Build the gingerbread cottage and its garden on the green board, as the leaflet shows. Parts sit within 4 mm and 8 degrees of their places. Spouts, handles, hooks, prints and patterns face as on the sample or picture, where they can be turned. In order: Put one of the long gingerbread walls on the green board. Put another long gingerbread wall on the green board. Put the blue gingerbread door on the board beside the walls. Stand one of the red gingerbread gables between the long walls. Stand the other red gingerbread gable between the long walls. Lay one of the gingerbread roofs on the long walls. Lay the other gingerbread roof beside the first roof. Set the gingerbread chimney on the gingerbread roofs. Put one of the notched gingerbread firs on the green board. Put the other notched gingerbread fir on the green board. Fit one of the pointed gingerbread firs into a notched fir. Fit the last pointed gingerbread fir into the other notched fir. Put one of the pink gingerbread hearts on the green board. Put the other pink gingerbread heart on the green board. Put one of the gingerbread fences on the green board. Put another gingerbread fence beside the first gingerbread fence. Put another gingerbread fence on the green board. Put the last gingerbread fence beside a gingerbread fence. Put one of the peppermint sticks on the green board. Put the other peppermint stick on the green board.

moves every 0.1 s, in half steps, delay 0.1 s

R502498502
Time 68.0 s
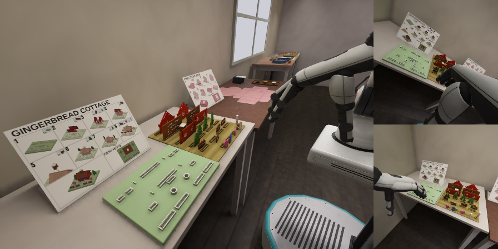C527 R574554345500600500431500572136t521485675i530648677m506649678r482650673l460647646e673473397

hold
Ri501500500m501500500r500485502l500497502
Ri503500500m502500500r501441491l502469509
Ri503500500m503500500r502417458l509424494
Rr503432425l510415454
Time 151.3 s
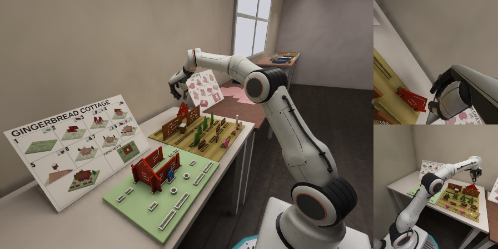C527 R487582506516591538413494550022t521545677i533588678m509588678r486557594l469556585e560536380

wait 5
R500498498
hold
hold
R501496496
hold
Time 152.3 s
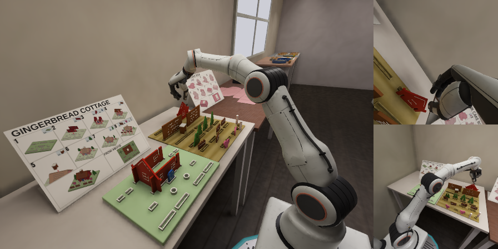C527 R487582506516591538413494550022t521545677i533588678m509588678r486557594l469556585e560536380

R500498498
hold
R500498498
hold
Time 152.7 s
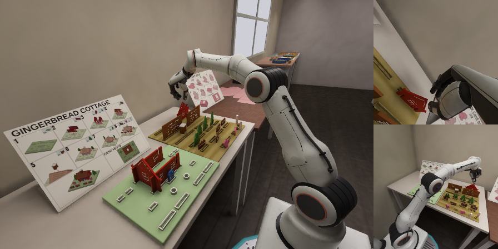C527 R487582506516591538413494550022t521545677i533588678m509588678r486557594l469556585e560536380

R500500498
R502512498
R504526499500498500500
R504542499
R502552498
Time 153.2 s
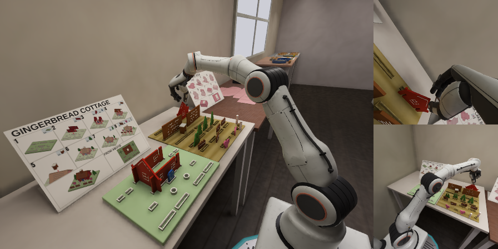C527 R487588506515591538413494549022t521545677i533588678m509588678r486557594l469556585e560536380

R501554496
R501550496
R500536498
R502524498t500503500i500498500m500497500
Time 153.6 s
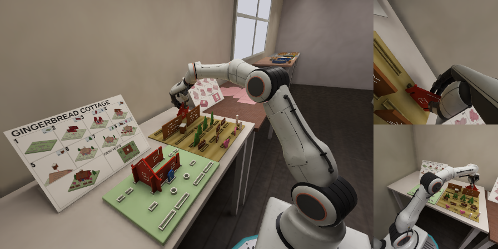C527 R487599506515591538413494549022t521545677i533588678m509588678r486557594l469556585e560536380

R502512498t500506500i500496500m500495500
R500504498i500496500m500495500
R500500498t500505500i500495500m500495500
Rt500504500i500495500m500495500
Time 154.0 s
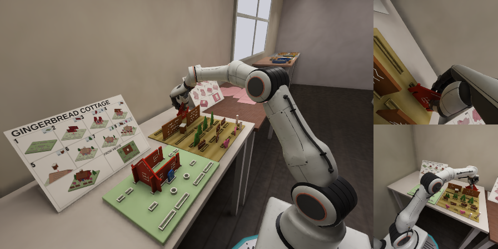C527 R487601506515591538413494549012t521551677i533584678m509583678r486557594l469556585e560536380

Rt500504500i500495500m500495500
Rt500505500i500495500m500495500
Rt500500499i500495500m500499500
Rt500502499i500499500m500499499
